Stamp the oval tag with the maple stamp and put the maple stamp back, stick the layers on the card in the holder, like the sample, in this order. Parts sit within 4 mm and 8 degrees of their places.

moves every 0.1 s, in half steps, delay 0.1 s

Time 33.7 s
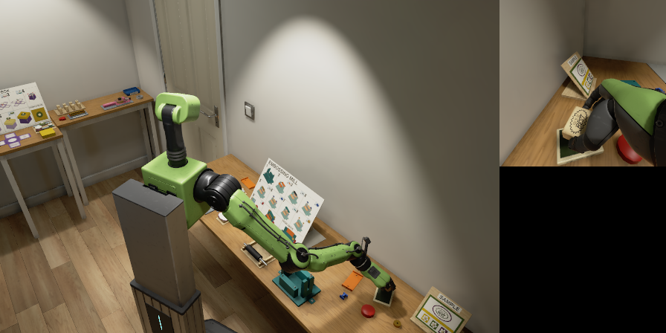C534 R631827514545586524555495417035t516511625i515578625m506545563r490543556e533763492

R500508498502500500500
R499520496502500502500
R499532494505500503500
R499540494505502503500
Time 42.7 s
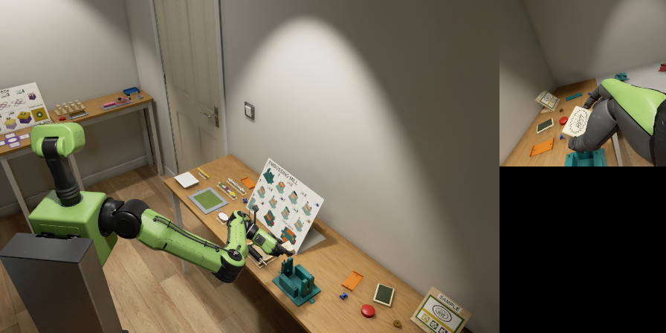C534 R528786531577561518535483408035t516511625i515578625m506545563r490543556e477748476

B517501586
B517501584
B517501581
B516501577
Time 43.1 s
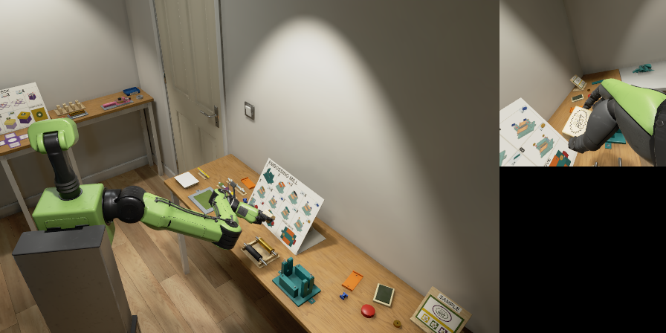C534 R509786578570561536557483419035t516511625i515578625m506545563r490543556e472748512

B515501572
R500500498 B513501566
B512501558
Rt500524496 B511500550
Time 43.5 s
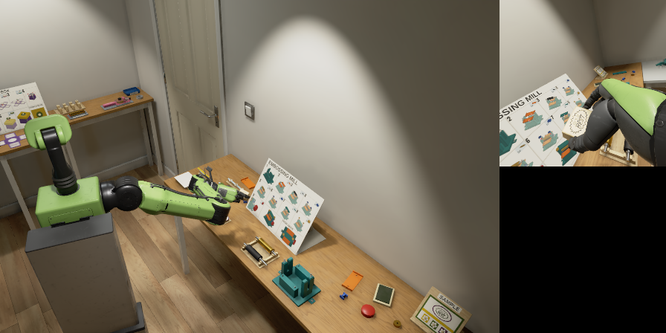C534 R483786614561561550572483433035t516511625i515578625m506545563r490543556e461748541

B509500542
B507500535
B505500525
R502500498 B503500515
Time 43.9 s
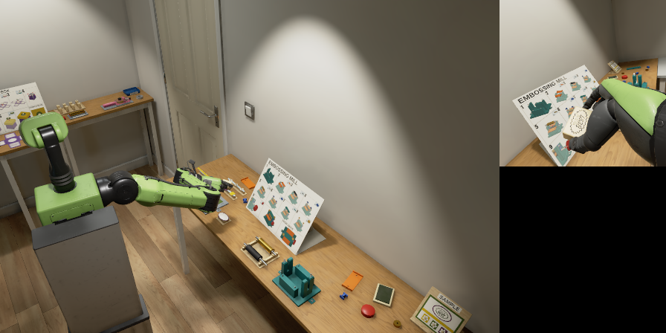C534 R464786633554561558580483443035t515511624i515578625m506545563r490543556e452748558

R503500495
hold
hold
hold
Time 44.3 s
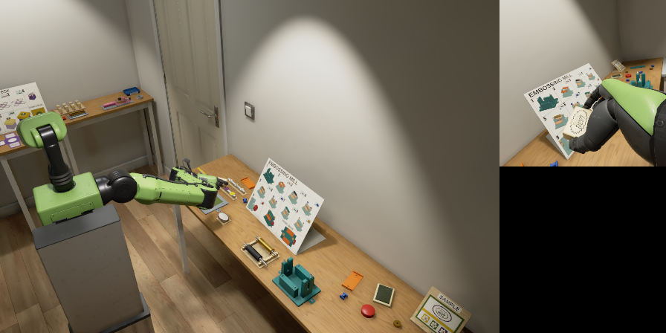C534 R460786636552561559582483445035t514511624i515578625m506545563r490543556e450748561

hold
hold
R500508500500502502500
R500518500499504506500
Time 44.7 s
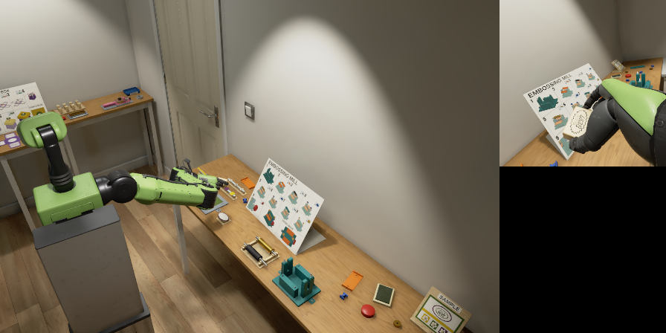C534 R460786636552561559582483445035t514511624i515578625m506545563r490543556e450748561

R498532500496510511500t503524497
R496542503494516513500
R496550503494518515500
R497554505493516517500
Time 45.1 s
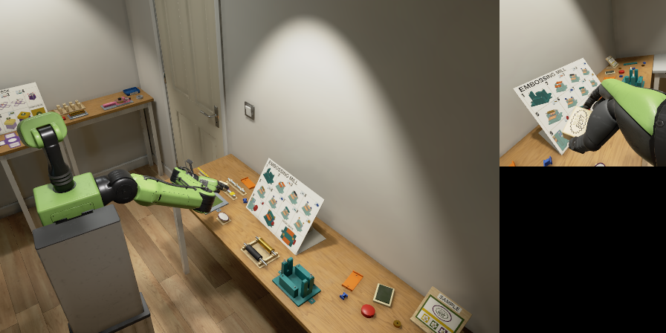C534 R460793636552566554579487440035t515511625i515578625m506545563r490543556e446753561

R497558505492516515500
R496558503490516516500
R496560503490516516500
R497560505488514516500
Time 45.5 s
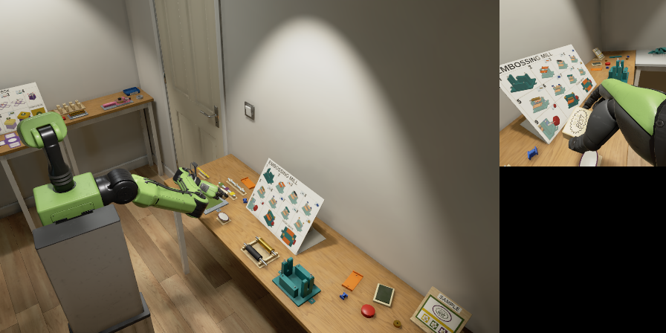C534 R459805636550575543572492431035t516511625i515578625m506545563r490543556e437761564

R497556505488512514500
R497550505490510514500
R498538502491506509500
R498524500495504507500
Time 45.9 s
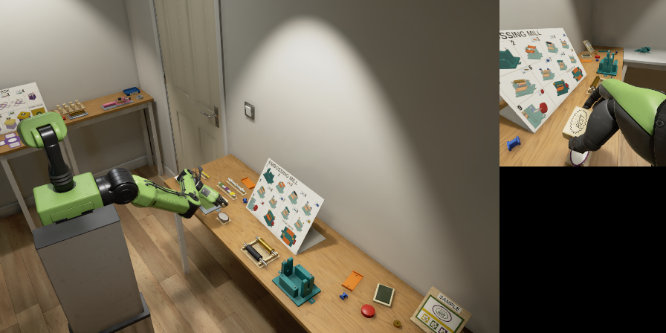C534 R459818636545584532566494425035t516511625i515578625m506545563r490543556e428765569

R498512500
hold
R500498500500500500500
hold
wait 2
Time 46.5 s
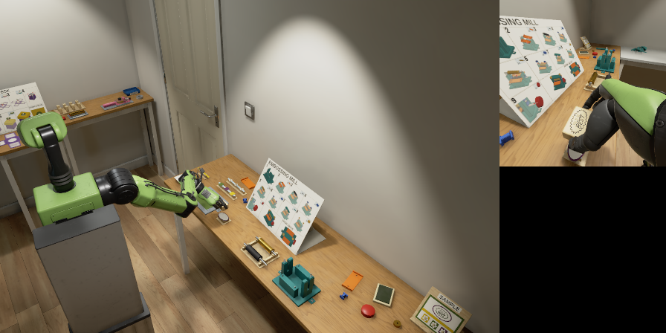C534 R459821637543586529565494424035t516511625i515578625m506545563r490543556e426766571

hold
R500500500
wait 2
R500520498502502502500
R502540498505502505500
R502556498505502507500
R500558498505500507500
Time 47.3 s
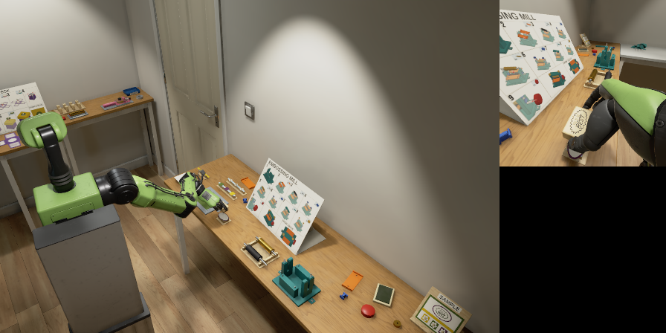C534 R459825636542586530564496423035t516511625i515578625m506545563r490543556e424767571

R500548498505500505500
R500532500505500503500
R498520500503500504500
R498512500
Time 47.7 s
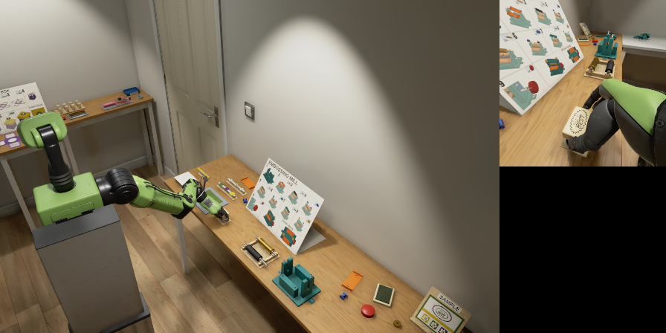C534 R459835636538586533564502423035t516511625i515578625m506545563r490543556e421768572

hold
R500506500
Rt500524496
hold
R500506500
hold
hold
R500508500
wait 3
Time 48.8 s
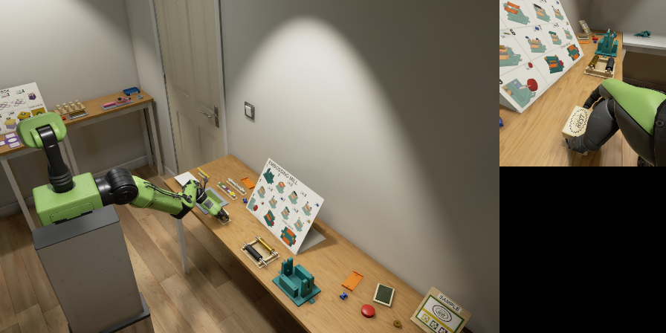C534 R459836636537587533563503423035t516511624i516578625m506545563r490543556e421769572

hold
R498490500500500498500
R492472503497498496500
R475450510493492497500
R452438514492486499500
R443448513490478504500
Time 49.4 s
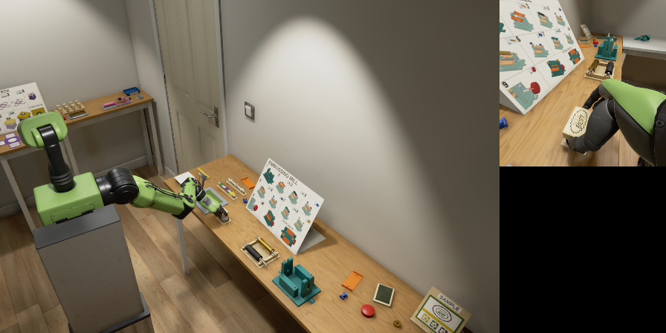C534 R457831637538587532565500424035t515511624i515578625m506545563r490543556e422768571

R447464512489474506500
R450474514489472508500
R446474517491472507500
R442472517493474509500
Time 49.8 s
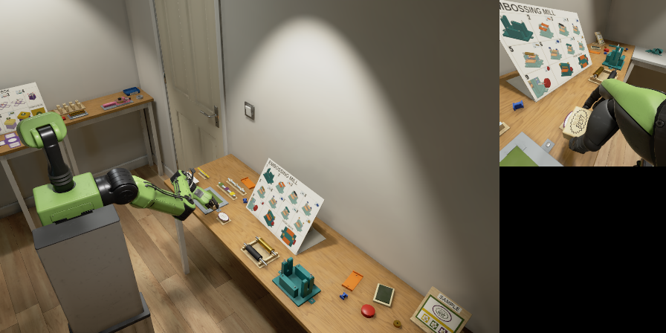C534 R445822640529590532578497437035t515511624i515578625m506545563r490543556e423769569

R440472518495474509500
R440472518495474509500
R440472518495474509500
R440472520495474509500
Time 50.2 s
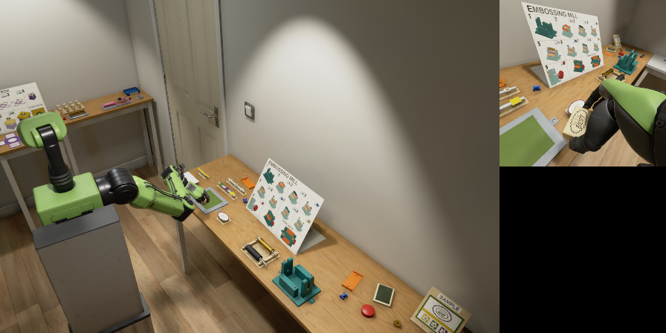C534 R432816643517593532589500454035t515511624i515578625m506545563r490543556e422770569

R440472520495472509500
R440472518497472509500
R440472518497474509500
R440474518497474509500
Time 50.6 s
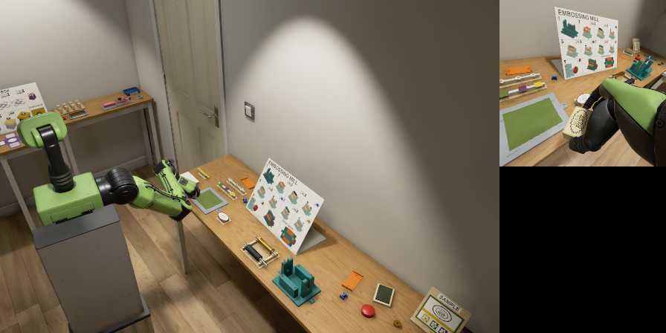C534 R419810647505595532596504473035t515511624i515578625m506545563r490543556e419771571

R442474517497472509500
R442474517499472508500
R442472517499472508500
R440472518499472506500
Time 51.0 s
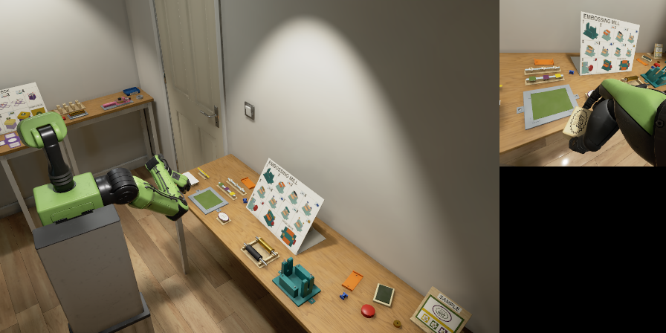C534 R406805651493595530599510492035t515511624i515578625m506545563r490543556e415771573

R440472518499472506500t502524497
R442474517501472506500
R440474518501472506500
R440474518501472506500
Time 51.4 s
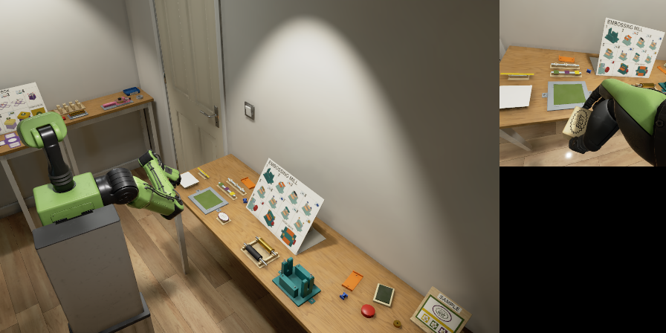C534 R394799654483595527598514513035t515511624i515578625m506545563r490543556e409772575

R440474518503472506500
R440474518503472506500
R442474517503472506500
R444474517503472504500
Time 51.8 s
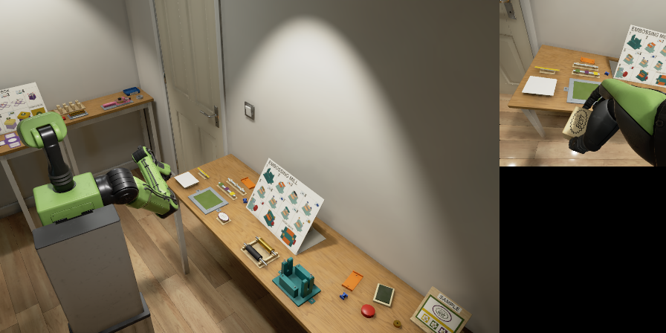C534 R381793658474594523593518533035t515511624i515578625m506545563r490543556e403772578

R450476514505474503500
R459482511503482504500
R473488508502488502500
R485494504
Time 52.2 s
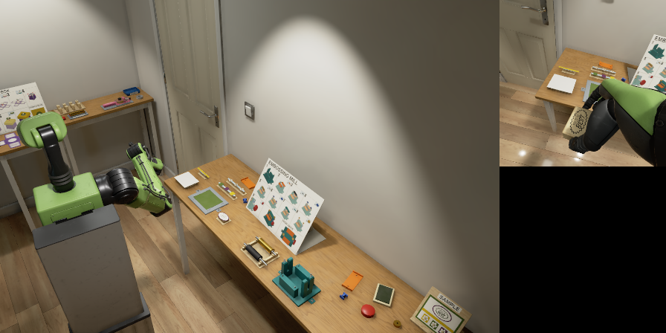C534 R370788661468593520585519549035t515511624i515578625m506545563r490543556e397772580

hold
R500500500500500500500
R500500500
R502500500t503524496i502476494
B497500494
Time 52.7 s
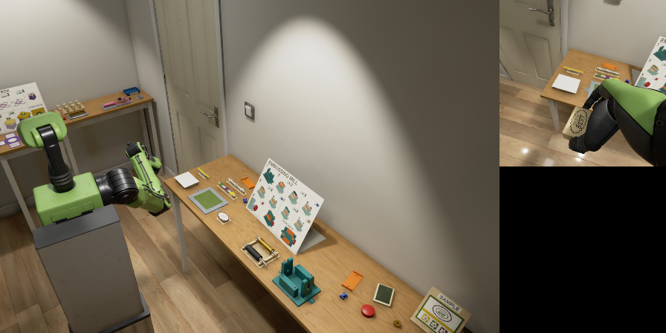C534 R368788661467592520584519552035t515511624i515578625m506545563r490543556e396772580

B491500482
B484500468
B479501454
R505496493 B474501443
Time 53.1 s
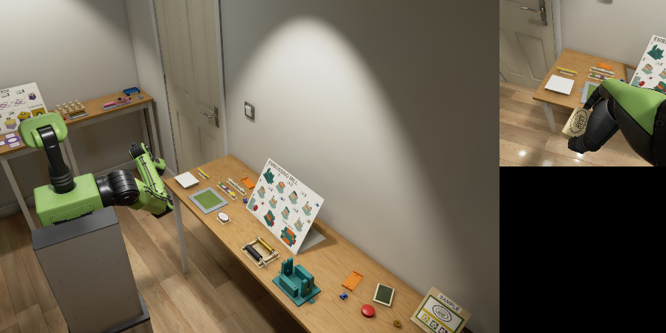C534 R378788658468593521586519548036t516510624i514577625m506545563r490543556e401772575

B469502434
Rt500525497 B466502429
R500498498 B464503424
B462503422
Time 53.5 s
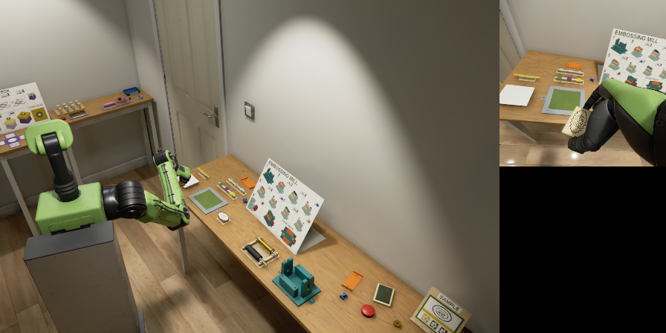C534 R414788639473593526593519531036t516510624i514577625m506545563r490543556e422772554

B462503422
R500498498 B464503426
B467502431
B470502439
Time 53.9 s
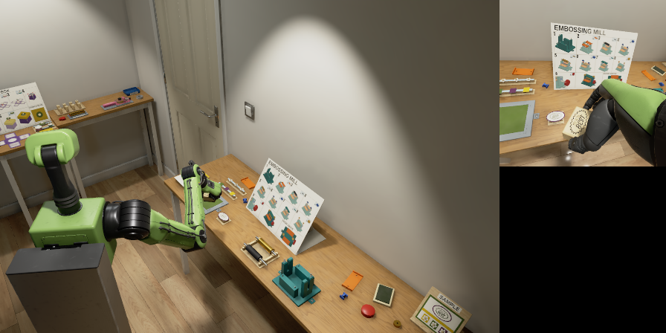C534 R453788607480592532598519509036t515510625i514577625m506545563r490543556e441772522

B475502448
R498500502 B480501459
B486501472
B492501485
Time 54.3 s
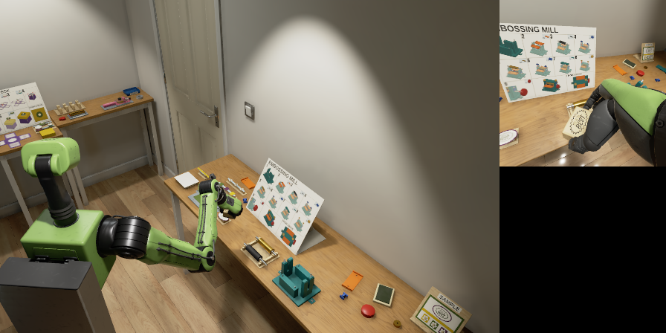C534 R475788579485592535598519493036t515510625i514577625m506545563r490543556e450772498

R497500505 B500501493
B509501491
B518500481
R504502501 B526500468
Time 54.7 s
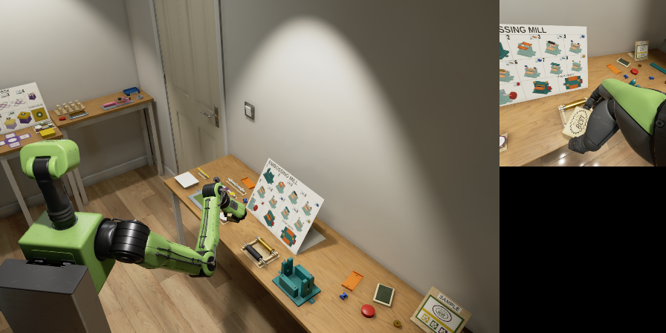C534 R478787575486592536598519490036t515510625i514577625m506545563r490543556e451772495

B535499457
B543498448
B551498440
B557497434
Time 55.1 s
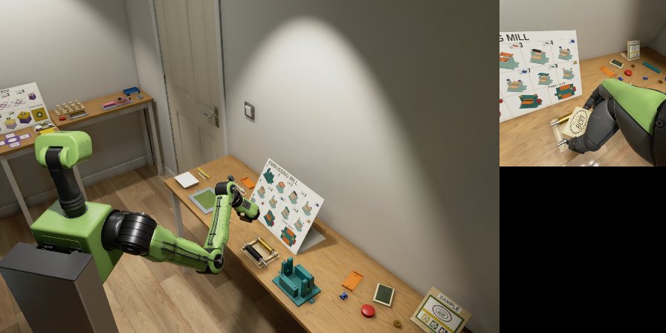C534 R495787575490592537596518479036t515510625i514577625m506545563r490543556e459772498

R502502502 B562496427
B566495422
B569495420
Rt500525496 B571494418
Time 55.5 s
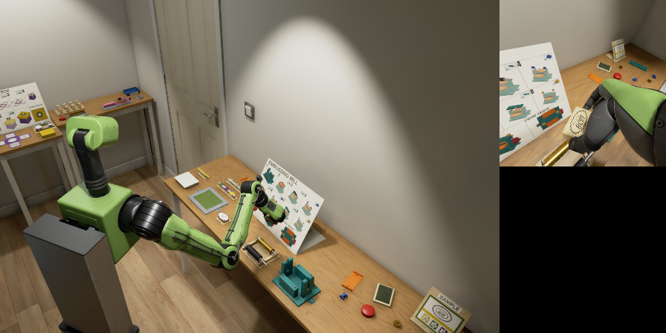C534 R524788571498593538590518460036t515510625i514577625m506545563r490543556e473772503

B572494417
B571494419
B569494423
B566495426
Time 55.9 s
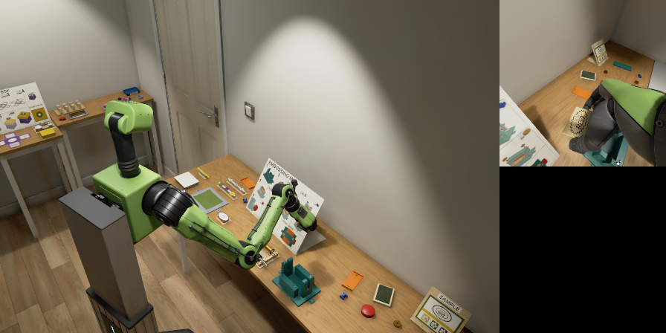C534 R557788558507593537577518439036t514510624i514577625m506545563r490543556e490772504

B562495432
B556496438
B550497445
R498498498 B543497454
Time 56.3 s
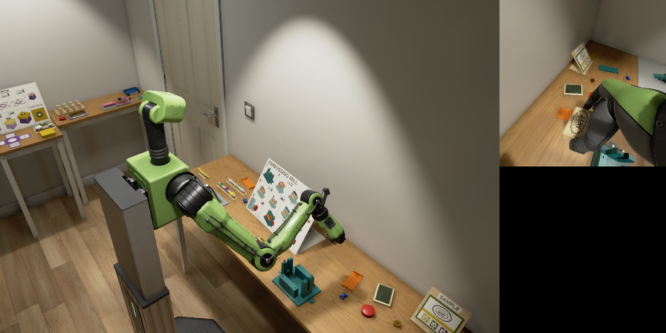C534 R582788541515593535563518424036t514510624i514577625m506545563r490543556e506772502

B535498461
B526498472
B517499483
R496496501 B508499493
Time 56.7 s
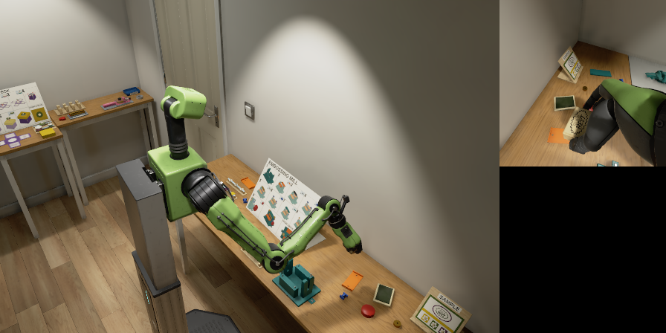C534 R595788529519593533553519417036t514510624i514577625m506545563r490543556e515772500

hold
R496498501
hold
hold
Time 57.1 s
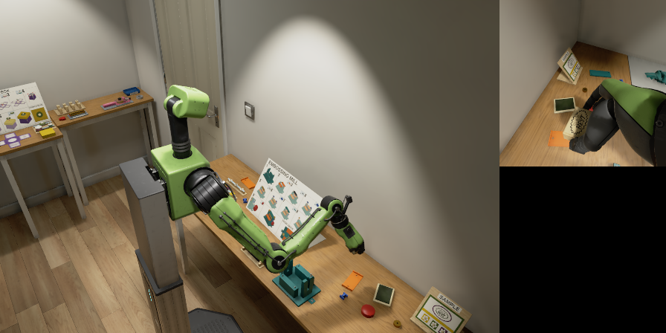C534 R597788529519592533553519417036t514510624i514577625m506545563r490543556e516772500

hold
hold
hold
R499508508500496500500 B500500500
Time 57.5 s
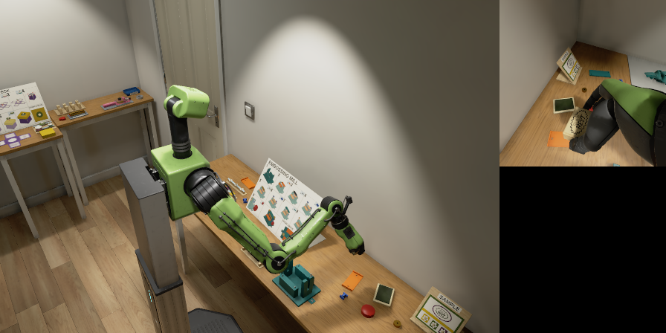C534 R597788528519592533552519417036t514510624i514577625m506545563r490543556e516772500

R503520518502490498500
R505532532502484498500
R504540540504480497500
R505548546503478495500
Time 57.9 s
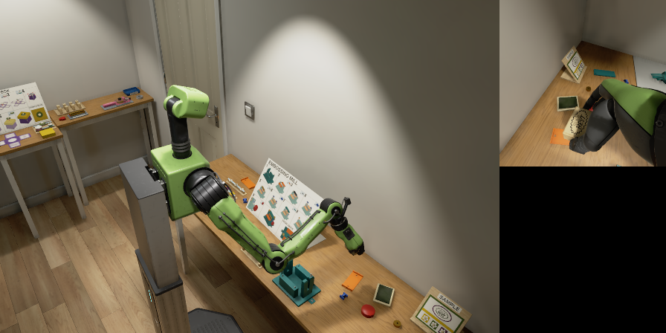C534 R597792531518592535558519421036t514510624i514577625m506545563r490543556e514774501

R506550548503476495500
R506550550503474493500
R506550550503476493500
R506552550503476493500
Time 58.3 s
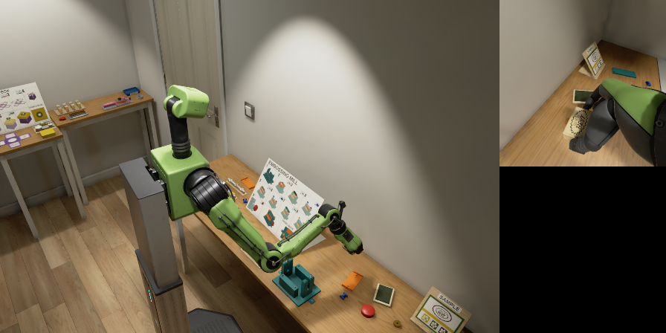C534 R598802542514591540572518433036t514510624i514577625m506545563r490543556e510777506

R504552550503476491500
R504552550503476491500t502525497
R504550550503478491500
R506550550502478489500
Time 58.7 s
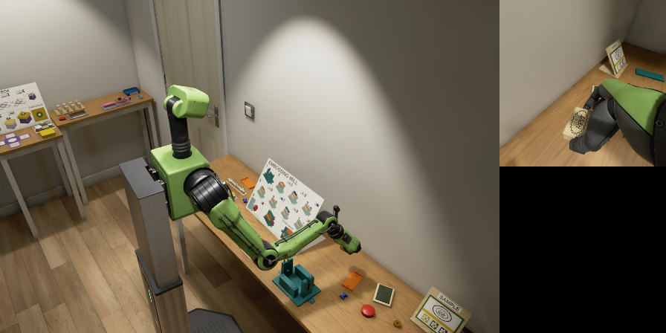C534 R599813552511589543583516447036t514510624i514577625m506545563r490543556e507779511

R506552548502478488500
R506552550502478488500
R506550548502480488500
R505554546502480488500
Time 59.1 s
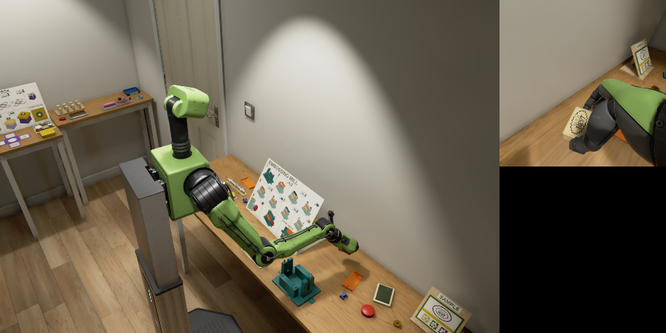C534 R601824563511588547592509462036t514510624i514577625m506545563r490543556e505780517

R505556542500482488500
R503554530501488492500
R500548514501494496500
R501534504
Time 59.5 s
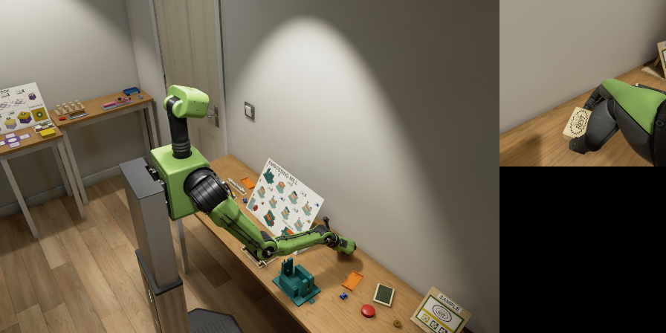C534 R601836572511587548596502473036t514510624i514577625m506545563r490543556e507779523

R500520500
hold
R500502498t503526496i503477495
hold
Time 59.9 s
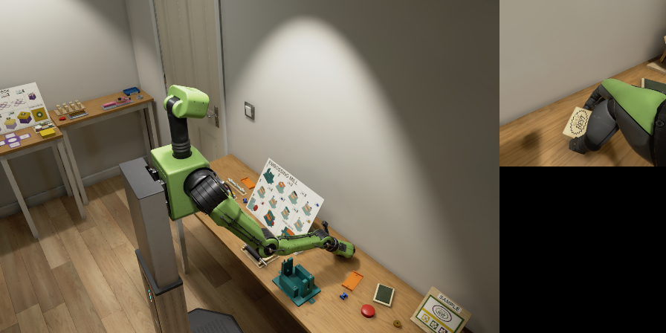C534 R601841573512586549597502474036t514510624i514577625m506545563r490543556e508778525

hold
Rt501519498i502482497
Rt500506500i501494500
Rt500499500i500501500
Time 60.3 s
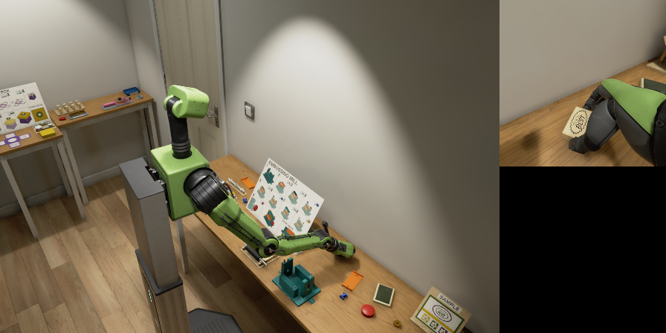C534 R601841572512586549597502474036t515510624i514577625m506545563r490543556e508778525

Rt500498500i500502500
Rt500497500i500503500
Rt500496500i500503500
Rt500492500i500511500m500499505r500498504
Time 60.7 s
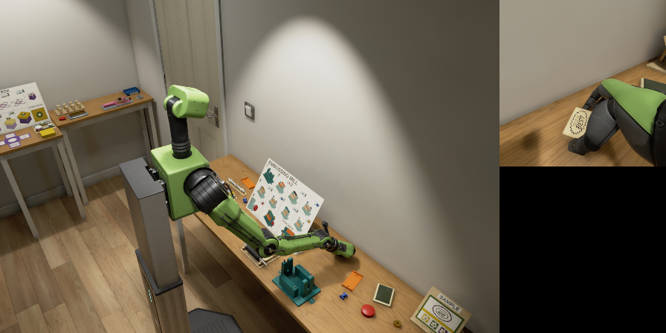C534 R601841572512587549597502474040t515507625i514580625m506545563r490543556e508778525

Rt500496500m500500506r500497506
Rm500500506r500498508
Rm500500506
Rt501501500m500499505r500500504
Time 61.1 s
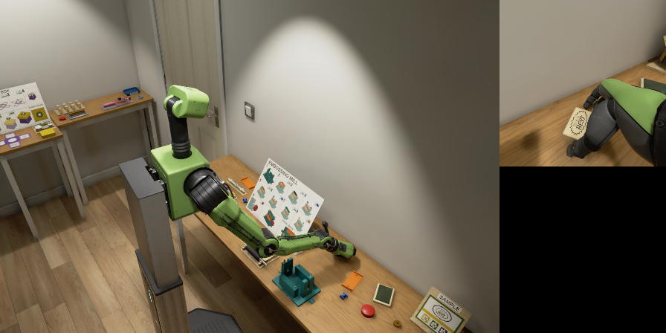C534 R601841572512587549597502474050t515502625i514591625m506544569r490540562e508778525

hold
Rt500501500
Ri501500500
hold
R500498500
R500484500
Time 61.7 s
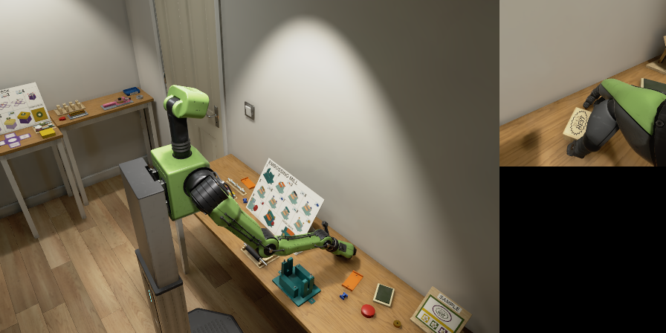C534 R601841572512587549597502474049t515503625i515591625m506543574r490540566e508778525

R499468496
R493454481498502500500
R484448462494506501500
R477448443493508505500
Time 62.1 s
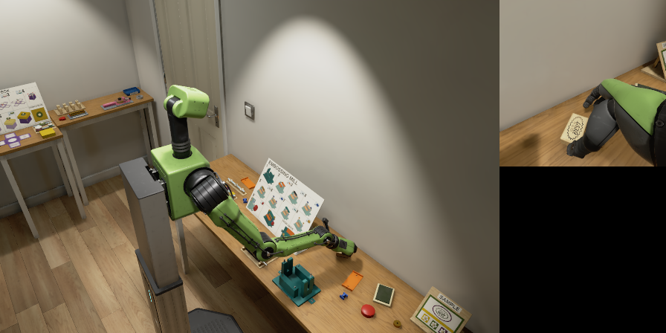C534 R601834569512587547596501473049t515503625i515591625m506543574r490540566e506780522

R475450431489510508500
R472454427487512508500
R472454425487512508500
R472456425487512506500
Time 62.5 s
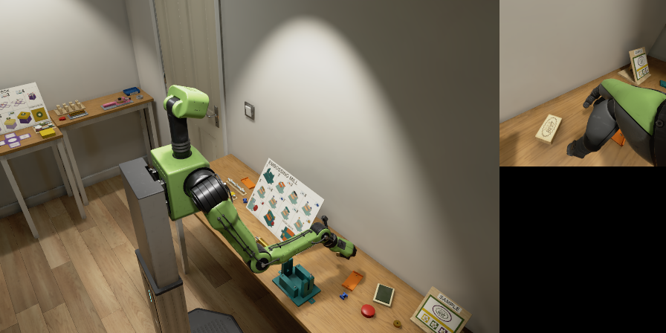C534 R595824554511591540594504465049t515503625i515591625m506543574r490540566e501783511

R472456425485510504500
R470456424485510504500
R472456425485512504500
R472458425484512503500
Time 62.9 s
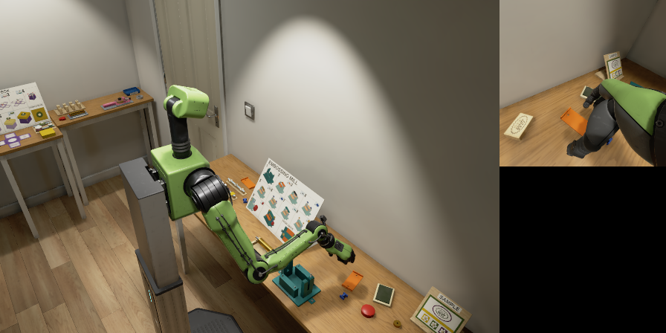C534 R589814538511595529590502457049t515503625i515591625m506543574r490540566e498783498

R472458425482510501500
R472458425482510501500
R474456427482510501500
R475458429480510499500
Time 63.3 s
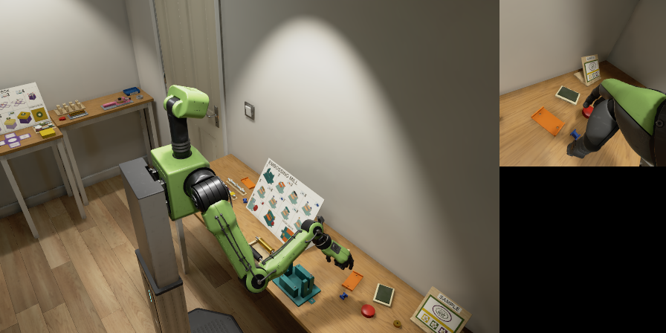C534 R583805521513598516587496450049t515503625i515591625m506543574r490540566e497780485

R473458429480508499500
R473460429479508497500
R475460431479508497500
R476462435479508497500
